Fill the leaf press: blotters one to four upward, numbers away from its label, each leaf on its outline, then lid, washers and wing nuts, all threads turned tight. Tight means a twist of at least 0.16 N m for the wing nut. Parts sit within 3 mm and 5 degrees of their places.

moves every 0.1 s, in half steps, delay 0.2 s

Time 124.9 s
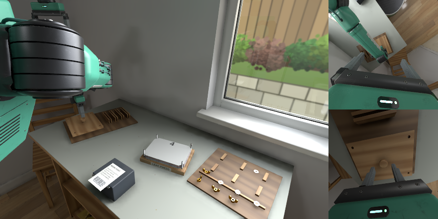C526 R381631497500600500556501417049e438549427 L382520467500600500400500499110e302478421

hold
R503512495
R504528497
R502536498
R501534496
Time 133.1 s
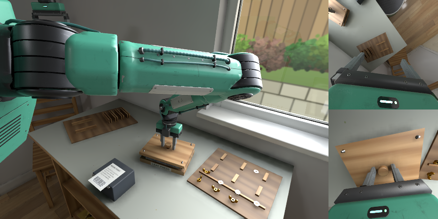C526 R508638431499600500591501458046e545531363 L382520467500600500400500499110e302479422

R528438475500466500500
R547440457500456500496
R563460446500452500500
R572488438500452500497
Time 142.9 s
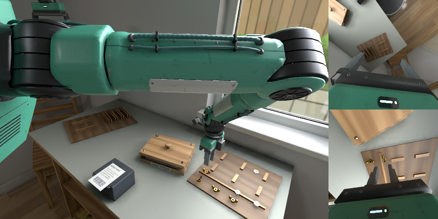C526 R552633398500600500567499575030e551516328 L382520467500600500400500499110e302479422

R572516428e498494480
R558508441
R541504456
R520500476
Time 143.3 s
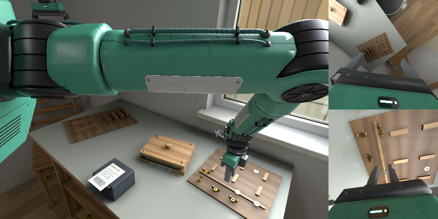C526 R569637382501600500567500575030e550514321 L382520467500600500400500499110e302479422

R507498493
hold
hold
hold
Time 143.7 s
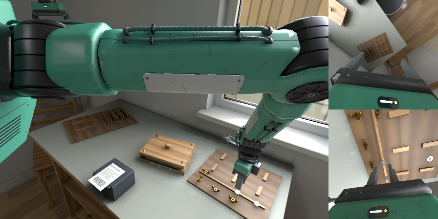C526 R575638376501600500567499575030e550513319 L382520467500600500400500499110e302479422

R496516499
R495534497
R498536498
R500528498
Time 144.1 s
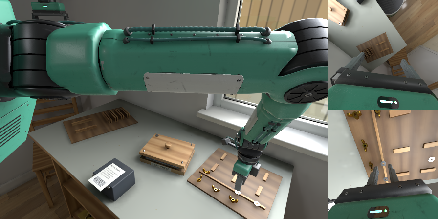C526 R574641376501600500567499575030e550513321 L382520466500600500400500499110e302479422

R500520498
R498514498
R497506496
R497500496
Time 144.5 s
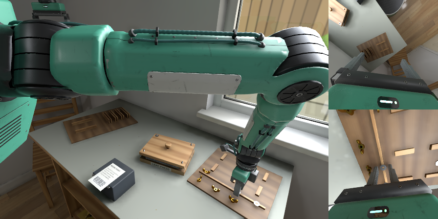C526 R575647376501600500567499575030e551516326 L382520467500600500400500499110e302479422

hold
R498498498500500500488
hold
hold
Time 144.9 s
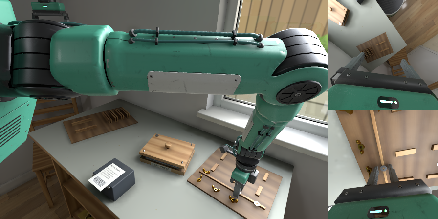C526 R575648376501600500567499575030e551517327 L382520467500600500400500499110e302479422

hold
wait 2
R494472501
R487448504
R460440515
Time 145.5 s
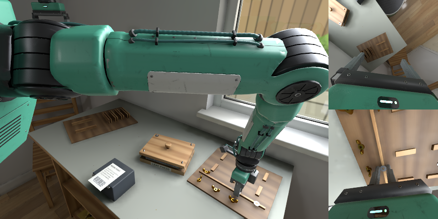C526 R574648376501600500567500575020e551517328 L382520467500600500400500499110e302479422

R434442528
R418454539e499496484
R410470543
R409480545
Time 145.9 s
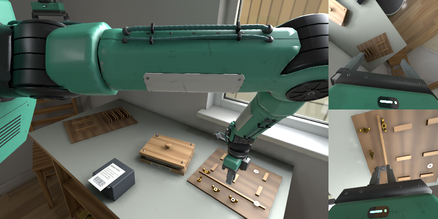C526 R564636381501600500567499575020e550512320 L382520466500600500400500499110e302479422

R408486543
R406488544
R406488542
R406490542
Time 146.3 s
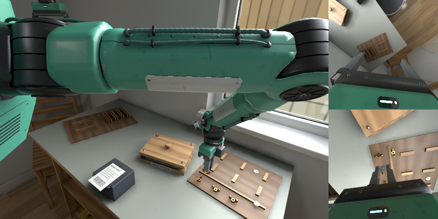C526 R545632391501600500567499574020e550513322 L382520467500600499400500499110e302479422

R406492544
R406492544
R406494544
R406494544
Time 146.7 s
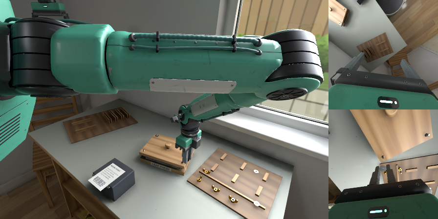C526 R524630401501600500567500574020e551517332 L382520467500600500400500499110e302478422

R406494544
R406496544
R406498544
R408498543
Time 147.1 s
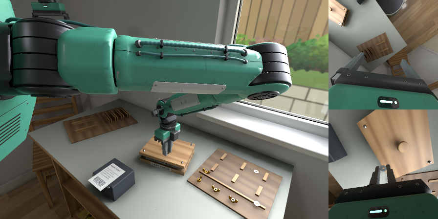C526 R504630412500600500567500574020e550523346 L382520467500600500400500499110e302478422

R412498541e471528587
R427498534e474520572
R447496524e479516551
R471496509e487508529
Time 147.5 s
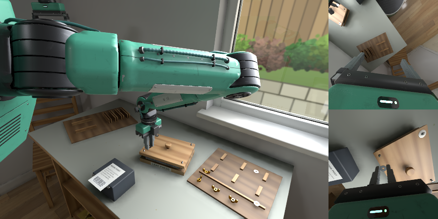C526 R484630422500600500567500574020e545530364 L382520467500600500400500499110e302479422

hold
hold
hold
hold
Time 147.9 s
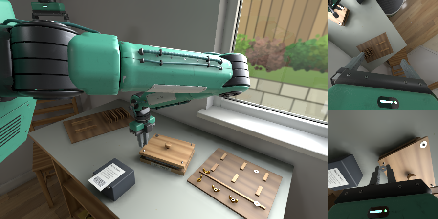C526 R479630424500600500567500574020e542532371 L382520467500600500400500499110e302479422

hold
R500514498
R500530498
R500530498
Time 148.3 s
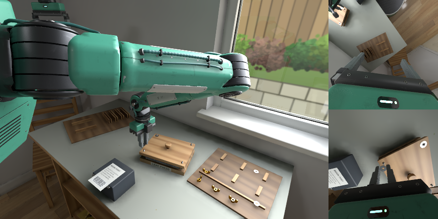C526 R479630424500600500567500574020e542532371 L382520467500600500400500499110e302479422

R499522496
R498514498
R498508498
R497506496
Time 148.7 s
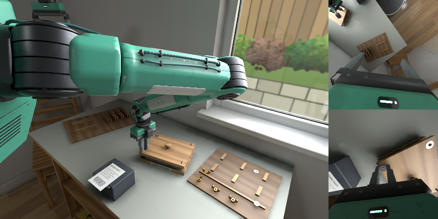C526 R480636424500600500567500574020e541535372 L382520467500600500400500499110e302479422

R497506496500500500507
hold
R500500498
hold
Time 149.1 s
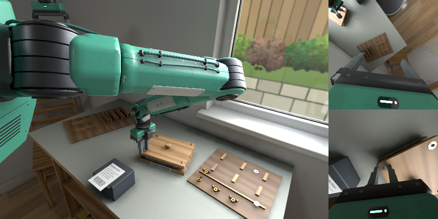C526 R480638424500600500567500574027e541536373 L382520467500600500400500499110e302479422

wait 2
R508470497
R521444494
R551440491
R579448488
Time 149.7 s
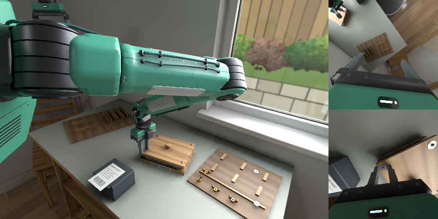C526 R481636424500600500567500574027e542535371 L382520467500600500400500499110e302479422

R599464484
R605482483
R607496483
R607504485
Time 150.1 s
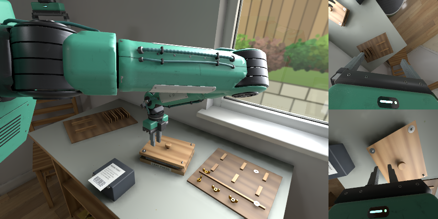C526 R497625421500600500567500574027e548527357 L382520466500600500400500499110e302479422

R605508485
R607510483
R607512483
R605514483
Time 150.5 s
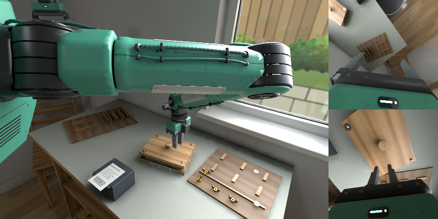C526 R521626418500600500567500574027e550522344 L382520467500600500400500499110e302479422

R605516483
R605516483500500498503
R605518483
R605518485
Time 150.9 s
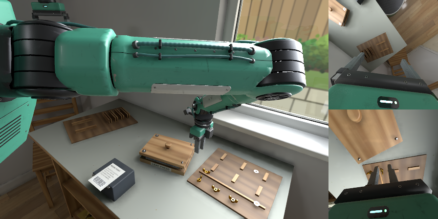C526 R545629414500600500567500574027e551520338 L382520467500600500400500499110e302479422

R605520483502500500500
R605520483
R605518483e498514533
R605516485e493518542
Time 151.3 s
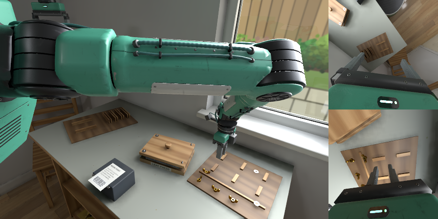C526 R568634411500600500567500574030e551521339 L382520467500600500400500499110e302479422

R605514485
R600516482
R583510485
R559504489
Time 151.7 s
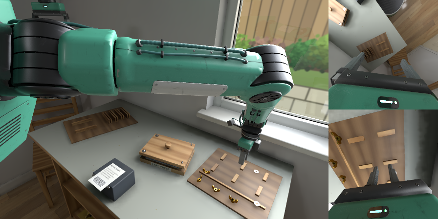C526 R592638407500600500567500574030e550525347 L382520467500600500400500499110e302479422

R529498493
R508496497
hold
hold
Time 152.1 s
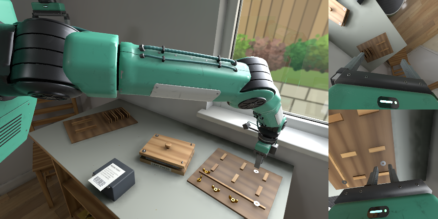C526 R606640405500600500567499575030e548532354 L382520467500600500400500499110e302479422

hold
R497516496
R495534497
R495536497
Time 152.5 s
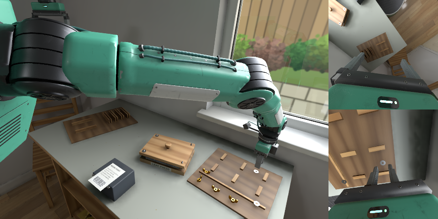C526 R606640405501600500567499575030e547532354 L382520467500600500400500499110e302479422

R497528496
R495520497
R495514497
hold
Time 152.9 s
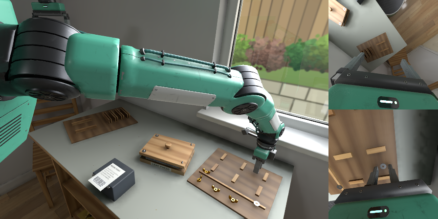C526 R606648404501600500567499575030e545538358 L382520467500600500400500499110e302479422

R498500498
hold
hold
R498500498500500500488
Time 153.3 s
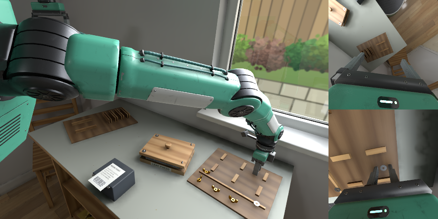C526 R606650404501600500567499575029e545540359 L382520466500600500400500499110e302479422

hold
hold
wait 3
R494474499
R486448503
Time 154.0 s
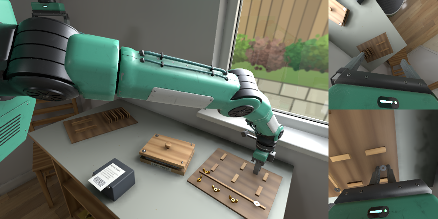C526 R606650404501600500567499574019e545540359 L382520467500600500400500499110e302479422

R458436516
R424444528
R407458537
R402470542
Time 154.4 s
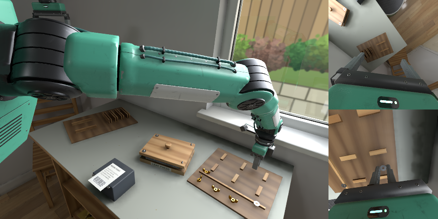C526 R602642406501600500567499574019e548531353 L383520467500600500400500499110e302479422

R402476542
R402478540
R402480540
R402482540
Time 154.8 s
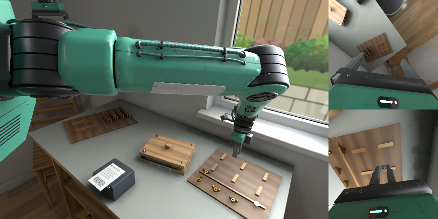C526 R582635416501600500567499575019e550524347 L382520467500600500400500499110e302479422

R400482541e497500529
R400484543
R402486542
R403490538
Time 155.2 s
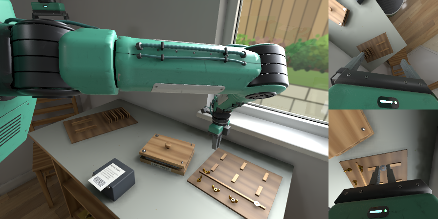C526 R560631425501600500567499574019e549524349 L382520466500600500400500499110e302479422

R422490530
R443492523
R470496512
R488498502
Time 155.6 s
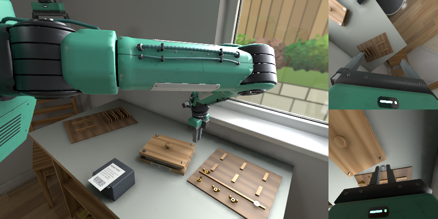C526 R541629434501600500567499574019e548525355 L382520467500600500400500499110e302479422

hold
hold
hold
hold
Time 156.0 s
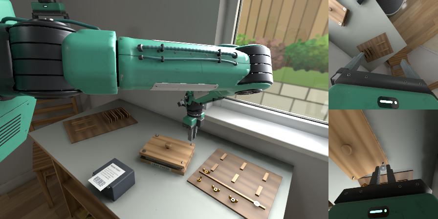C526 R537629436500600500567499574019e548525357 L382520467500600500400500499110e302479422

R499514496
R499530496
R499530496
R500520498
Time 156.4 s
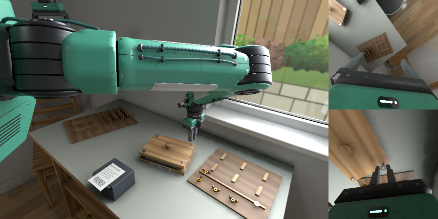C526 R537632436500600501567499574019e547526357 L382520467500600500400500499110e302479422

R498512498
R497508496
R497508496
R498506498500500500507
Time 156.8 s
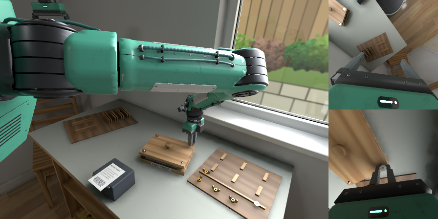C526 R537637436500600500567500574019e547528360 L382520467500600500400500499110e302479422

R498504498
hold
hold
hold
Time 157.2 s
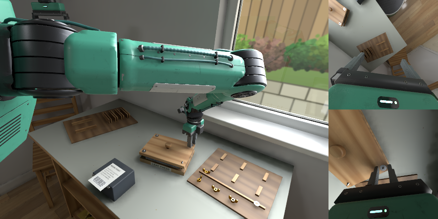C526 R537638436500600500567500574027e546528361 L382520467500600500400500499110e302479422

hold
R508476486
R519458470
R535462445
R547476424
R556488415
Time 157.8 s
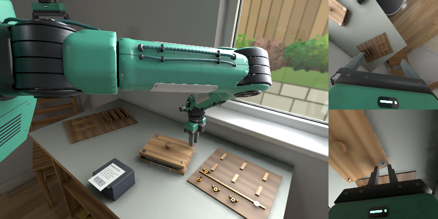C526 R539634433500600501567499574027e548526356 L382520467500600499400500499110e302479422

R558496414
R558502416
R556506415
R556508415
